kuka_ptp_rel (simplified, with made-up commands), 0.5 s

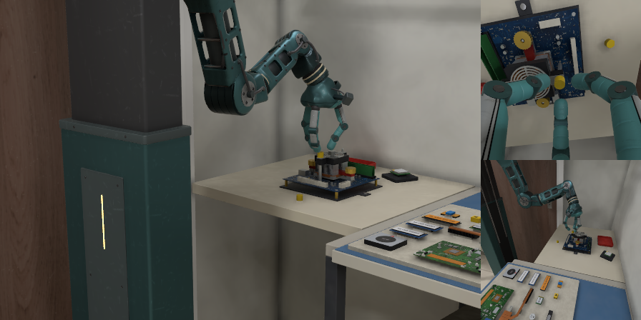R joints -7 11 103 -30 -87 -135, 481 -4 116, 0 0 -100, -72 69 0, 31, tips 0 -24 153, 20 12 152, -21 12 152. Torso joints 768. Base. Camera -990 -1037 496, 73 64 -23, 66 -75 -1

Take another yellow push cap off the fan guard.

PTP_REL {A1 -0.08, A2 0.07, A3 -3.41, A4 -0.24, A5 2.54, A6 1.92}
GRIP(30.4)
